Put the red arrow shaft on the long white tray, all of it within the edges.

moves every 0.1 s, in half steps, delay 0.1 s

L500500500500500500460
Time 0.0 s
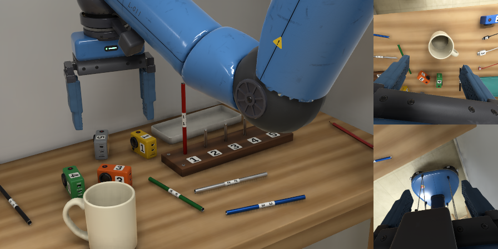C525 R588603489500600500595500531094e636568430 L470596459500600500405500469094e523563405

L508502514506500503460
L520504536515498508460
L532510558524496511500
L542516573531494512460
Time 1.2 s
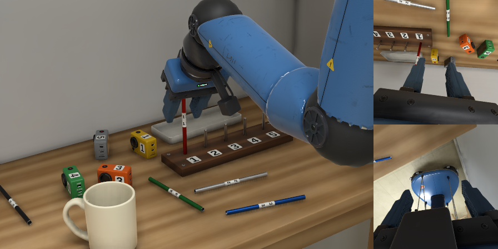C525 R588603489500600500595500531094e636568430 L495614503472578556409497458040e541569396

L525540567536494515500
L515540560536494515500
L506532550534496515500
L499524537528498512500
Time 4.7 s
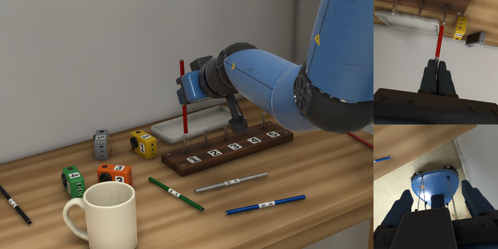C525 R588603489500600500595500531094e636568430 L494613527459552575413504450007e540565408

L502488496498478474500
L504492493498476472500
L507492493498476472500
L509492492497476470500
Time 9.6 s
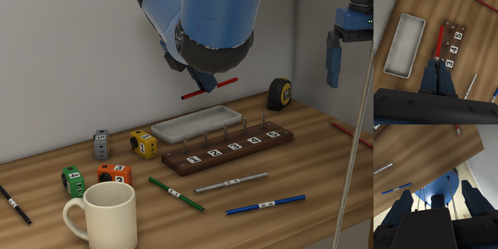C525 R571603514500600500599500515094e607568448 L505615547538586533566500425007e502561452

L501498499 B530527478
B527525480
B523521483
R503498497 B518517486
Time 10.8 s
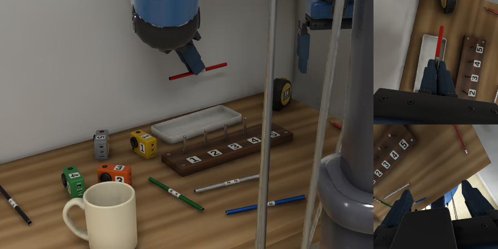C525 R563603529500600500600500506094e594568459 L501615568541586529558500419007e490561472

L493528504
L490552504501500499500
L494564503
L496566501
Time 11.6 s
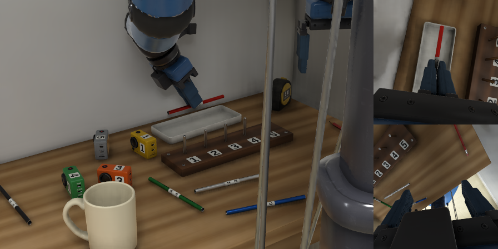C525 R563603529500600500600500506094e594568459 L499639569542586530558500419007e487556480

L500540500
L499524499
hold
hold
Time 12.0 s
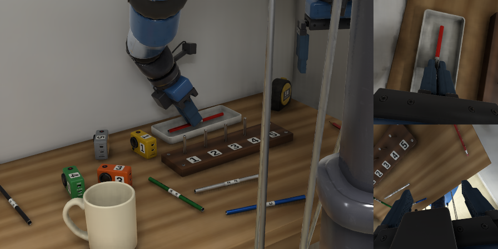C525 R563603529500600500600500506094e594568459 L499647569541586530558500419007e486552486

hold
L500500500
hold
hold
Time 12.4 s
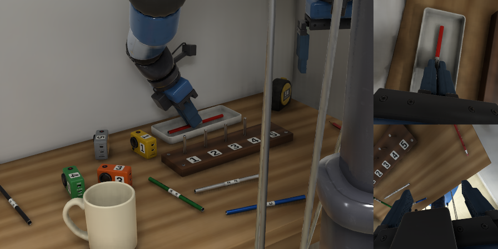C525 R563603529500600500600500506094e594568459 L499647569541586530558500419007e486552486

L500498500500500500519
hold
L501500499
hold
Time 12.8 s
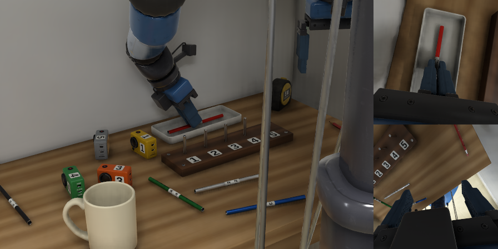C525 R563603529500600500600500506094e594568459 L499647569541586530558500419012e486552486

hold
hold
L500494500
L500474500
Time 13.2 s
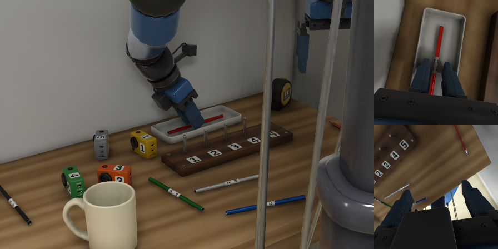C525 R563603529500600500600500506094e594568459 L499647569541586530558500419026e486552486

L500450500
L500426497
L500406497499502501500
L500404497
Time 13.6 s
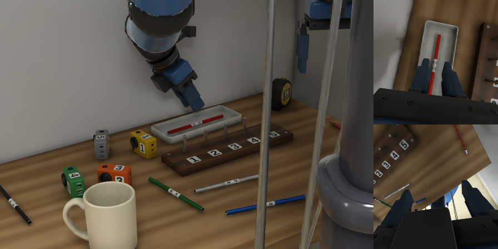C525 R563603529500600500600500506094e594568459 L499631569541586530558500419026e488559476

L500416500
L500452500
L500484500
hold
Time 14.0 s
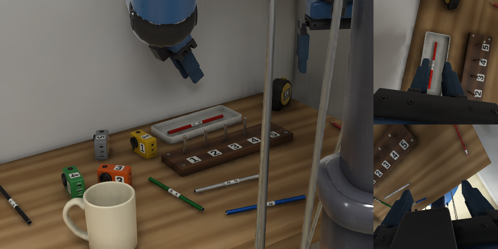C525 R563603529500600500600500506094e594568459 L499619569541587529558500418026e489560473

hold
L500498500
hold
hold
hold
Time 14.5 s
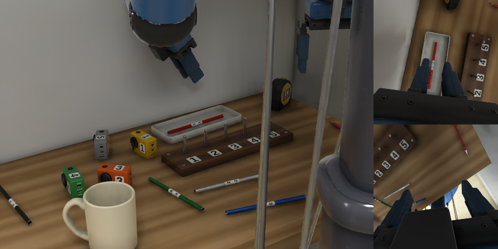C525 R563603529500600500600500506094e594568459 L499619569541586529558500418026e489560474

hold
hold
L500500500
hold
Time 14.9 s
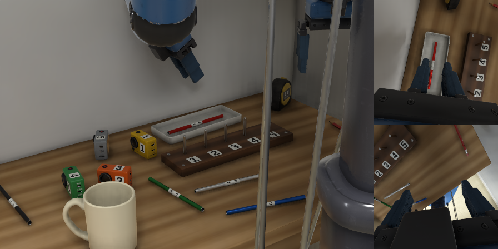C525 R563603529500600500600500506094e594568459 L499619569541586529558500418026e489560474

hold
hold
hold
hold
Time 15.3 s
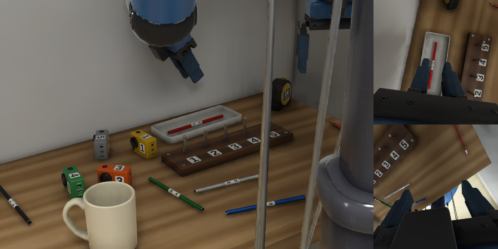C525 R563603529500600500600500506094e594568459 L499619569541586529558500418026e489560474

done
